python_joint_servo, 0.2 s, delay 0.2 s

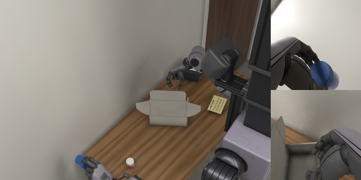R joints 24 23 104 48 -96 21, 545 -287 217, -19 45 -87, 98 9 -17, 37, tips 15 22 124, 23 74 125, 5 74 125, -11 40 65, -27 38 59. L joints 0 18 104 51 14 -33, 602 364 272, 98 4 -21, -20 -4 -98, 47, tips 15 -12 125, 23 -75 125, 5 -73 125, -12 -43 56, -28 -40 51. Torso joints 522. Base. Camera -147 832 1702, 43 -50 -75, -80 -59 -8
right.servo_j([0.427, 0.408, 1.821, 0.838, -1.671, 0.372])
right.gripper.move(0.037)
right.move_thumb(0.015, 0.022, 0.124)
right.move_index(0.023, 0.074, 0.125)
right.move_middle(0.005, 0.074, 0.125)
right.move_ring(-0.011, 0.040, 0.065)
right.move_little(-0.027, 0.038, 0.059)
left.servo_j([0.004, 0.314, 1.819, 0.889, 0.239, -0.572])
left.gripper.move(0.047)
left.move_thumb(0.015, -0.012, 0.125)
left.move_index(0.023, -0.075, 0.125)
left.move_middle(0.005, -0.073, 0.125)
left.move_ring(-0.012, -0.043, 0.056)
left.move_little(-0.028, -0.040, 0.051)
torso.move(0.522)
base.move(0.000, 0.000, 0.000)

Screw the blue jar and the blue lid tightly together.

right.servo_j([0.448, 0.354, 1.734, 0.821, -1.628, 0.232])
right.gripper.move(0.042)
right.move_thumb(0.015, 0.019, 0.125)
right.move_index(0.023, 0.075, 0.126)
right.move_middle(0.005, 0.076, 0.126)
right.move_ring(-0.011, 0.039, 0.066)
left.servo_j([-0.010, 0.136, 1.773, 0.302, 0.588, -0.032])
left.gripper.move(0.032)
left.move_thumb(0.018, -0.044, 0.118)
left.move_index(0.023, -0.060, 0.122)
left.move_middle(0.004, -0.060, 0.120)
left.move_ring(-0.012, -0.042, 0.056)
